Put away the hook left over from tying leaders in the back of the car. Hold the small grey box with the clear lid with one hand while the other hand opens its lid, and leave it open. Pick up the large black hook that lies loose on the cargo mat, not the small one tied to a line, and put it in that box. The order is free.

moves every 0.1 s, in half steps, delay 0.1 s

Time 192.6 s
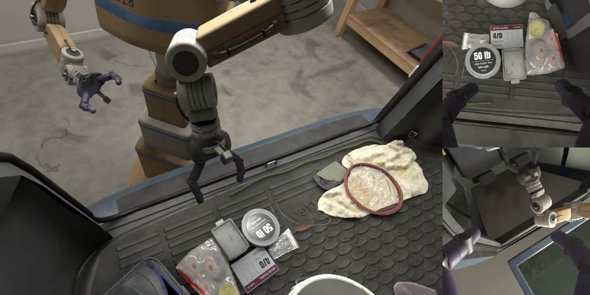C554 R429631381563466430562468571085t500449646i500550647e355635478 L507639318524588460415500447092t500554646i500446647e534549359

L502500502495498497500
R502498502
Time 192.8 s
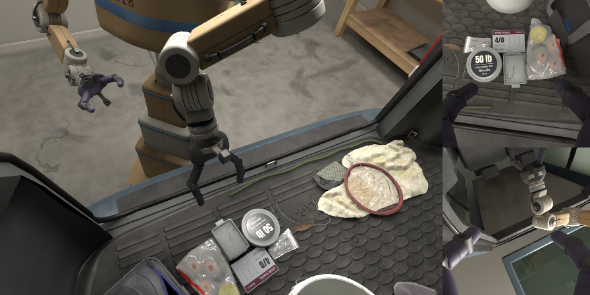C554 R429631381561466429567474570085t500449646i500550647e357635478 L507640318527587458416500446092t500554646i500446647e530549358

hold
hold
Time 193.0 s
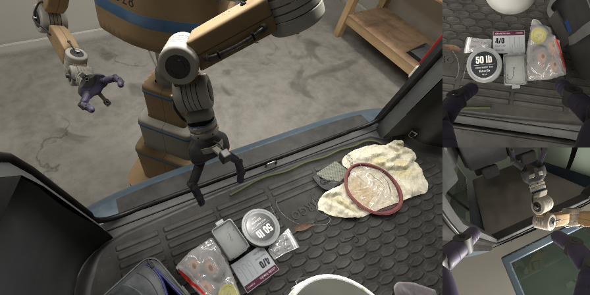C554 R429631381561466429567474570085t500449646i500550647e357636478 L507640318527586458416500446092t500554646i500446647e530549358

hold
R500496502
R501494504 L499496504
L499494506
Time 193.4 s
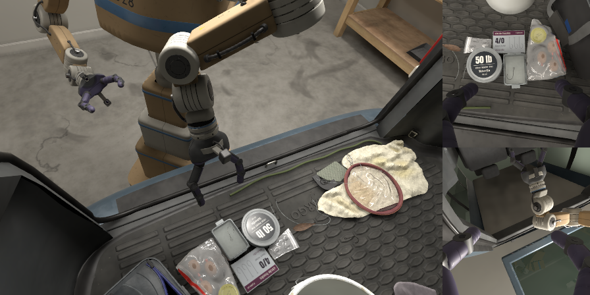C554 R429631381561466429567473570085t500449646i500550647e357636478 L507640318527587458416500446092t500554646i500446647e530549358

hold
hold
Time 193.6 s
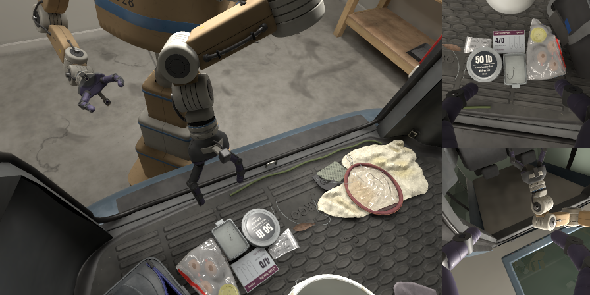C554 R429631381561466429567473570085t500449646i500550647e357636478 L507639318527587458416500446092t500554646i500446647e530549358

hold
R500500502 L500500502
R500508502e500510498 L500510502e503524495
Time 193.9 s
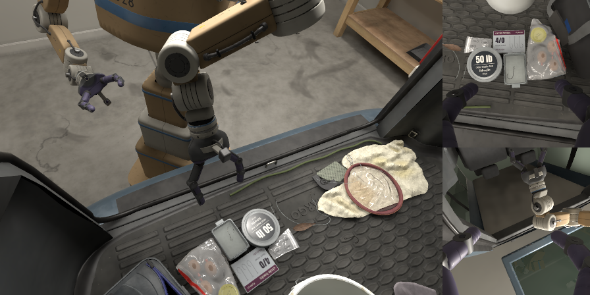C554 R429631381561466429567473570085t500449646i500550647e357636478 L507639318527587458416500446092t500554646i500446647e530549358

R500522502e502528502 L500524502e509550492
R500538502e505544505 L502538502e510568492
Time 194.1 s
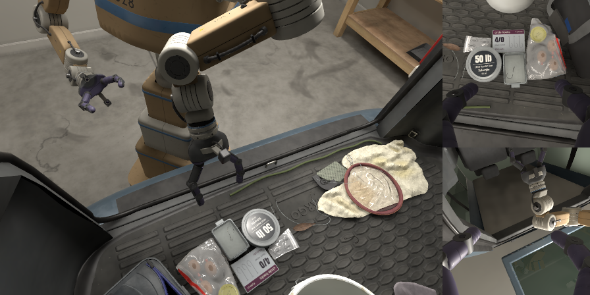C554 R429633381561466429567473570085t500449646i500550647e357636478 L507641318527587458416500446092t500554646i500446647e530550358

R500548502e509550504 L502548502e505570493
R500552502e509550504 L500550502e501562494
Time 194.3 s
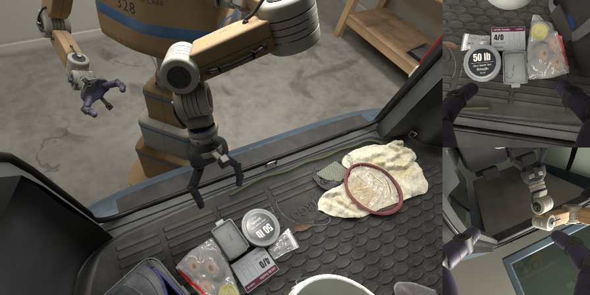C554 R429637381561466429567473570085t500449646i500550647e358641479 L507646318527587458416500446092t500554646i500446647e532557357

R500548502e507548503 L498548502e497552497
R498542502e505546503 L501542504e495544497
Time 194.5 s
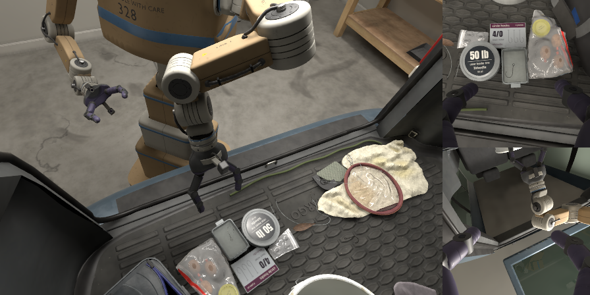C554 R429643381561466429567473570085t500449646i500550647e359646479 L507652318527587458416500446092t500554646i500446647e532564356

R500538502e502544502 L501538504e498542498
R500536502e502544502 L500534502e498540498
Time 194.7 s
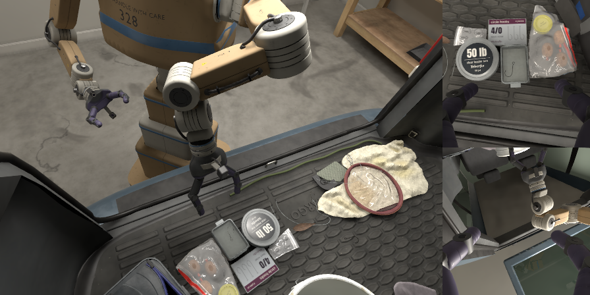C554 R429648381561466429567473570085t500449646i500550647e359651480 L507656318527587458416500446092t500554646i500446647e532569356

R500540502e505546503 L500538502e497542497
R500540502e505546503 L500540502e497544497
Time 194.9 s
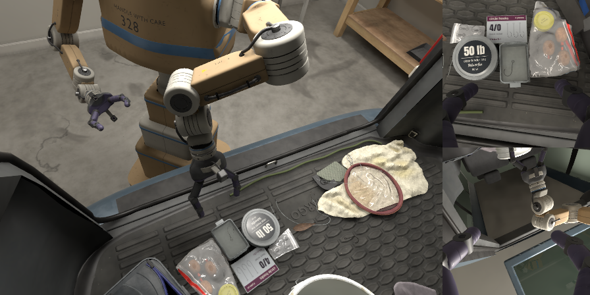C554 R429652381561466429567473570085t500449646i500550647e359655480 L507660318527587458416500446092t500554646i500446647e532573356

R500530502e503544503 L500530502e498538498
R500516502e500534502 L500514502e500524500
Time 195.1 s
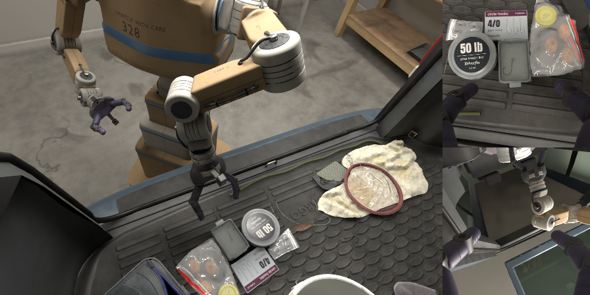C554 R429656381561466429567473570085t500449646i500550647e360660481 L507665318527587458416500446092t500554646i500446647e532577356

Re500516502
hold
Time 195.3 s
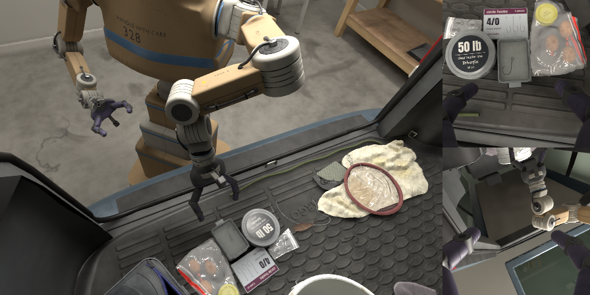C554 R429658381561466429567473570085t500449646i500550647e360664481 L507666318527587458416500446092t500554646i500446647e532580356

hold
hold
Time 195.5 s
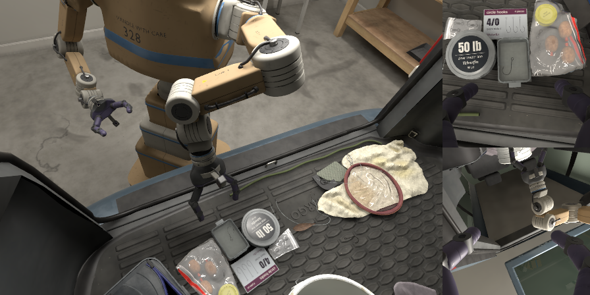C554 R429657381561466429567473570085t500449646i500550647e360664481 L507666318527587458416499446092t500554646i500446647e533580356

R500498502 L500502502
L504522499e493508497
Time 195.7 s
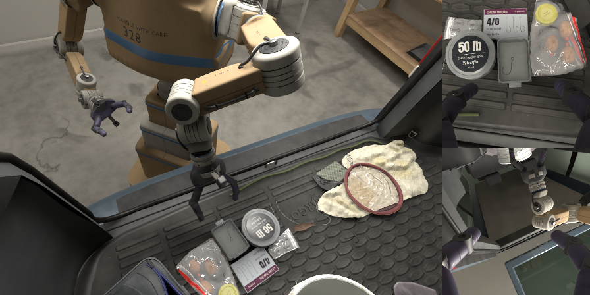C554 R429658381561466429567473570085t500449646i500550647e360664481 L507666318527587458416500446092t500554646i500446647e532580356

L509544496e487516495
L512564491500498500500e486532491
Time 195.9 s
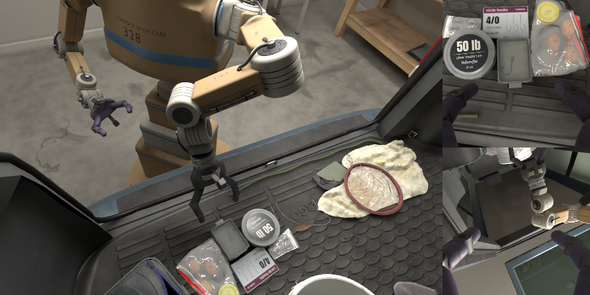C554 R429658381561466429567473570085t500449646i500550647e360664481 L508669318527587458416500446092t500554646i500446647e532581356

L516574490
L516574490
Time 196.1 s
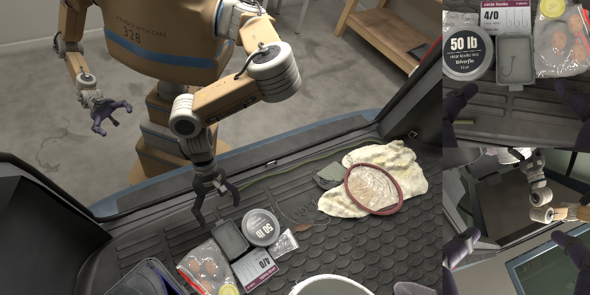C554 R429657381561466429567473570085t500449646i500550647e360664481 L509677317528587458417500445092t500554646i500446647e531583355

L515564493500500500500
L511552496
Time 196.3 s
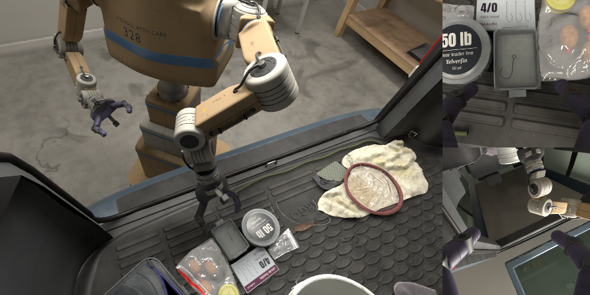C554 R429658381561466429567473570085t500449646i500550647e360664481 L511685315528587459417500445092t500554646i500446647e530589354

L509540496
L507532496
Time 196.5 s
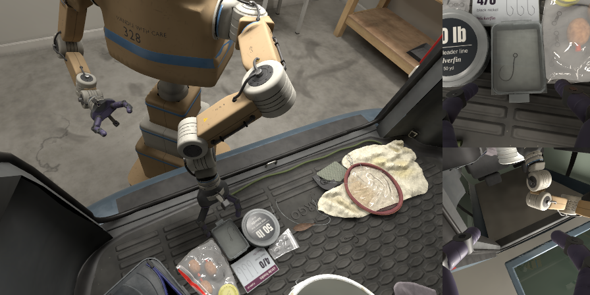C554 R429658381561466429567473570085t500449646i500550647e360664481 L512690315528587459417501445092t500554646i500446647e530593353

L508528498
L504518499
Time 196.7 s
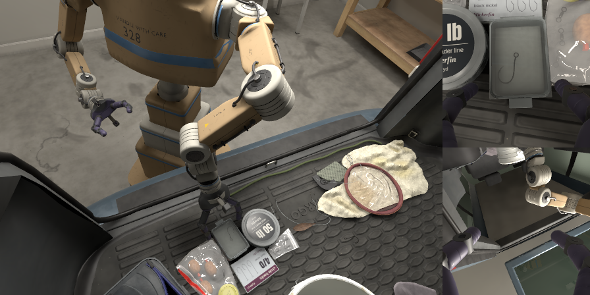C554 R429658381561466429567473570085t500449646i500550647e360664481 L513694314528587459417501445092t500554646i500446647e530595353

hold
hold
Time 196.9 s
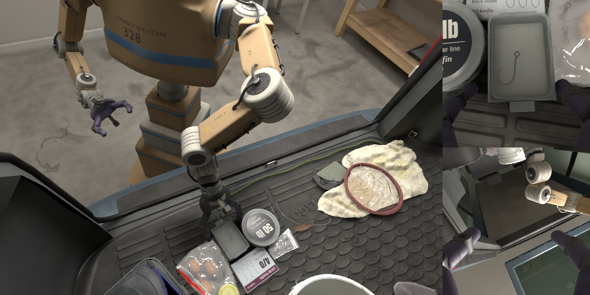C554 R429658381561466429567473570085t500449646i500550647e360664481 L513695314528587459417500445092t500554646i500446647e530597353

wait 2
L500494502
L500490502
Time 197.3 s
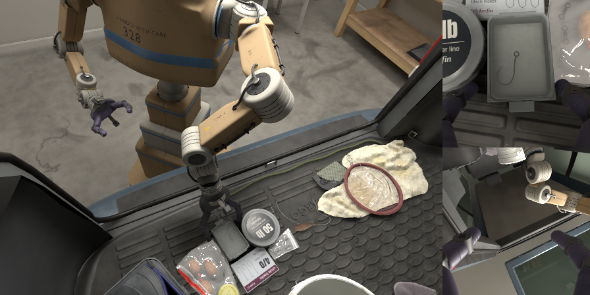C554 R429658381561466429567473570085t500449646i500550647e360664481 L513695314528587459417500445092t500554646i500446647e530597353

hold
hold
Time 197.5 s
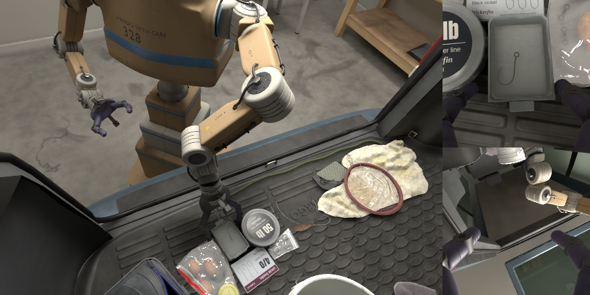C554 R429658381561466429567473570085t500449646i500550647e360664481 L513694314528587458417500445092t500554646i500446647e530597353

hold
Lt500493500i500505500
hold
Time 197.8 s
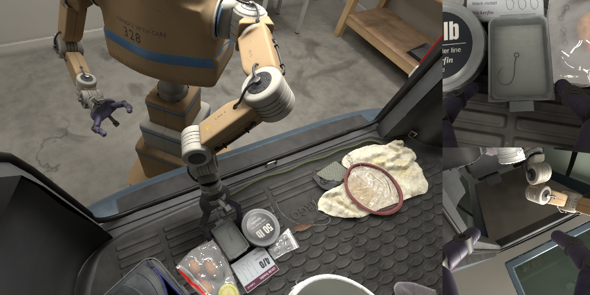C554 R429658381561466429567473570085t500449646i500550647e360664481 L513694314528587459417500445092t500554646i500446647e531597353

hold
Lt500499500i500505500
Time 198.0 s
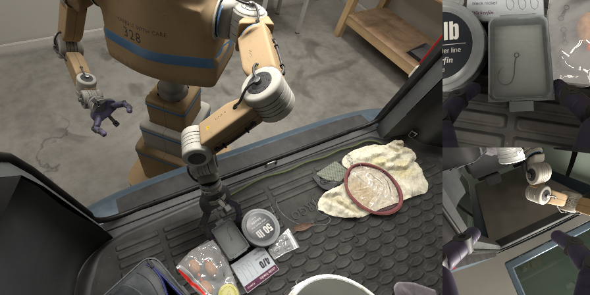C554 R429658381561466429567473570085t500449646i500550647e360664481 L513694314528587459417500445082t500549646i500450647e531597353

Li500505500
Lt500505500i500505500
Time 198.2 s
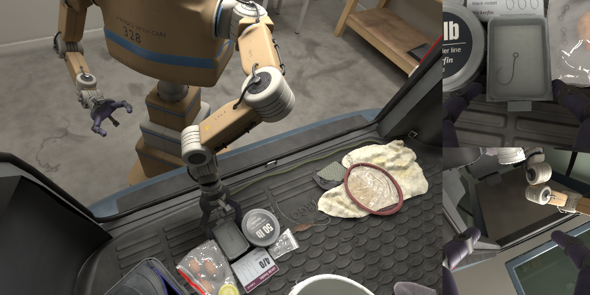C554 R429658381561466429567473570085t500449646i500550647e360664481 L513694314528587459417500445080t500548646i500452647e530597353

Lt500504500i500505500
Li500505500
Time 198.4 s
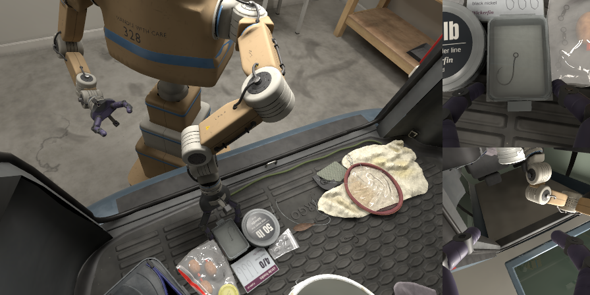C554 R429658381561466429567473570085t500449646i500550647e360664481 L513694314528587459417500445079t500550646i500455647e530597353

Li500505500
Li500505500
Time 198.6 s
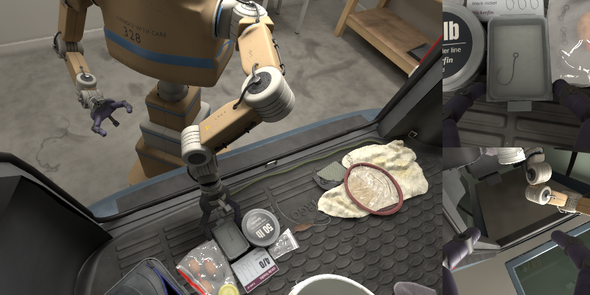C554 R429658381561466429567473570085t500449646i500550647e360664481 L513694314528587459417500445078t500552646i500457647e530597353

Li500505500
Li500505500
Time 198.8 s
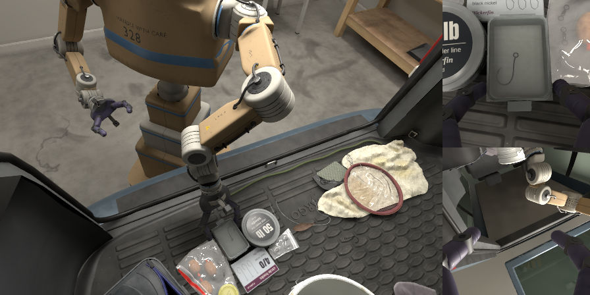C554 R429658381561466429567473570085t500449646i500550647e360664481 L513694314528587459417500445076t500552646i500460647e530597353

Li500505500
Li500505500
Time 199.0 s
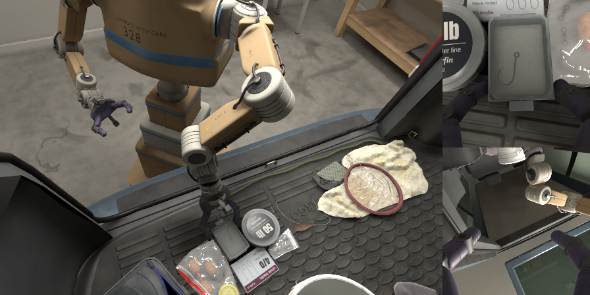C554 R429658381561466429567473570085t500449646i500550647e360664481 L513694314528587459417500445073t500552646i500462647e530597353

Li500505500
Li500505500
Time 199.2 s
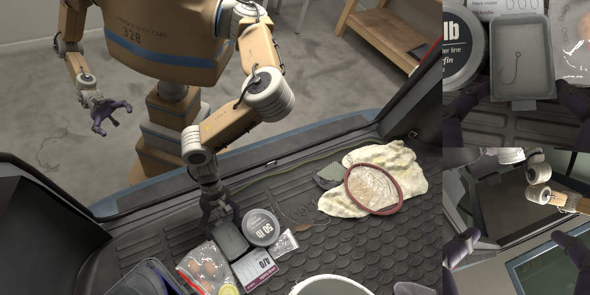C554 R429658381561466429567473570085t500449646i500550647e360664481 L513694314528587459417500445071t500552646i500465647e530597353

Lt500495500i500502500
Lt500481499i500520495
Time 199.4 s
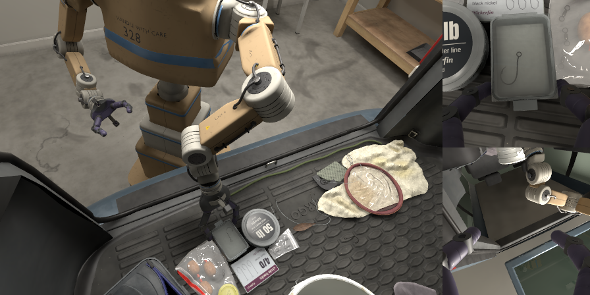C554 R429658381561466429567473570085t500449646i500550647e360664481 L513694314528587459417500445070t500553646i500466647e530597353

Lt500466495i500538485
Lt500458491i500551474
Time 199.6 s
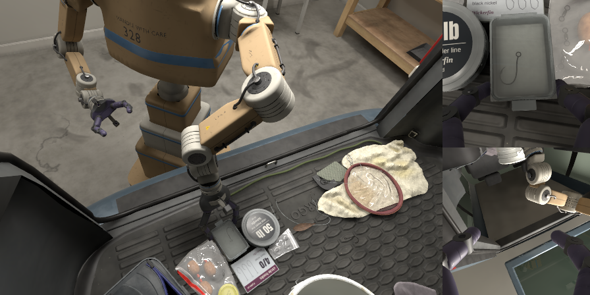C554 R429658381561466429567473570085t500449646i500550647e360664481 L513694314528587459417500445067t500549646i500466647e530597353

Lt500460491
Lt500459490i500552473
hold
Lt500460491
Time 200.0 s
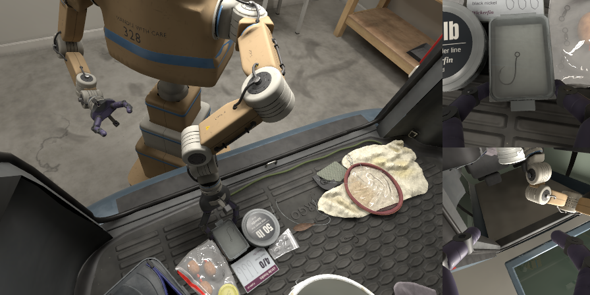C554 R429658381561466429567473570085t500449646i500550647e360664481 L513695314528587459417500445065t500547646i500466646e530597353

Li500552475
L497484505
R502498500500498500500 L494462509
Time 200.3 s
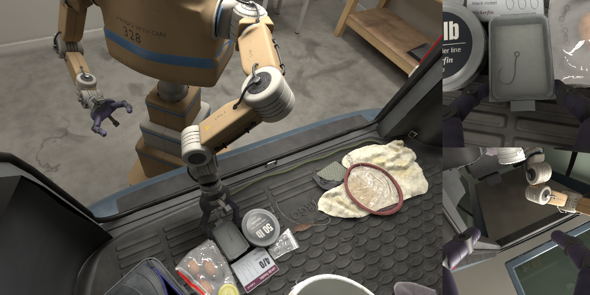C554 R429658381561466429567473570085t500449646i500550647e360664481 L513694314528587459417500445065t500547646i500466646e530597353

R503498497 L489440517
R505498497500496500500 L484432522500504500500
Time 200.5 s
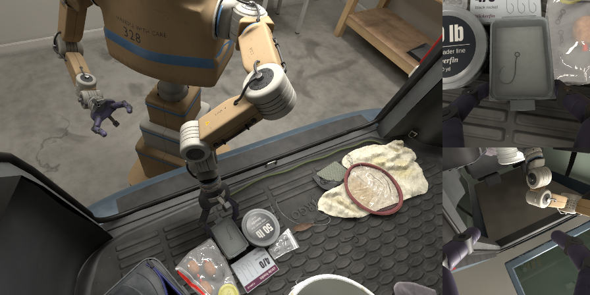C554 R429658381562466429566473570085t500449646i500550647e360664481 L512690315528587458417500445065t500547646i500466646e531594353

R507498496500496502500 L472426533500510500500
R507496494500494502500 L452424545500518500500e480436510
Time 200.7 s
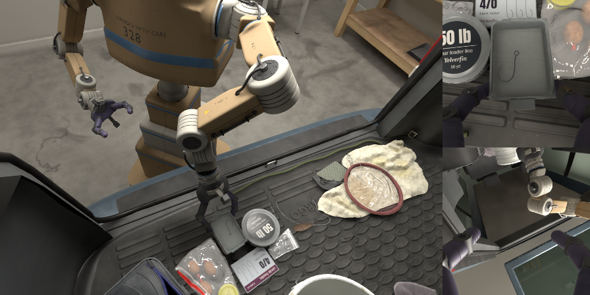C554 R430658380563466430565473571085t500449646i500550647e360664480 L510683317526587458415500447065t500547646i500466646e532590354

R509496494500494500500 L438424556500526498500e459418517
R509498494500494500500 L434424563500528498500e450416523
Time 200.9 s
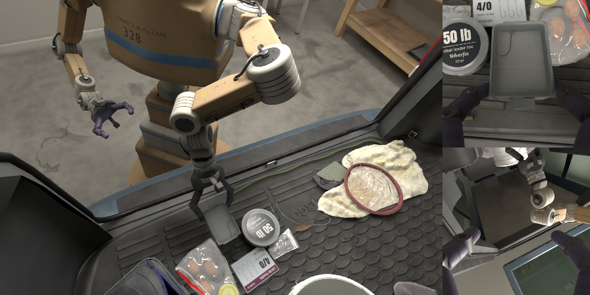C554 R431658379564466431564474572085t500449646i500550647e360664479 L505675322523587456412499453065t500547646i500466646e531584355

R510498492500494500500 L430430566502530498500e447418530
R512498489500492500500 L426436567502532500500e447430532
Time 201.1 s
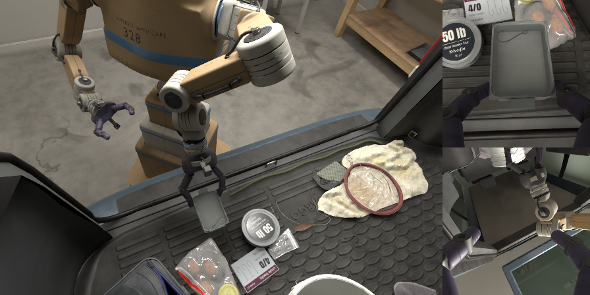C554 R432658379565466432562474574085t500449646i500550647e360665477 L498667328519586453407500463065t500547646i500466646e526575357

R514498489500492500500 L425446569502532500500e447444532
R514498491500492502500 L419452572502534500500e441442541
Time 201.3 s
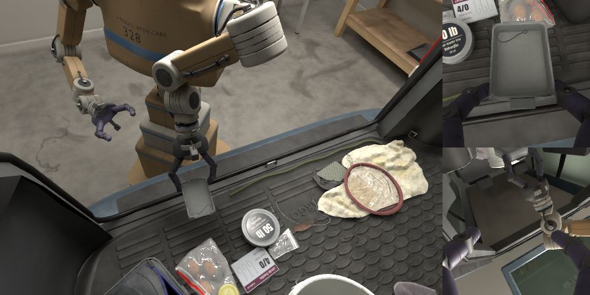C554 R433658377567466434560474575085t500449646i500550647e360665474 L490661335513586451403500474065t500547646i500466646e520567361

R512498491500494500500 L415462573502536500500e438450544
R510498492500494500500 L414468576500538500500e441462539
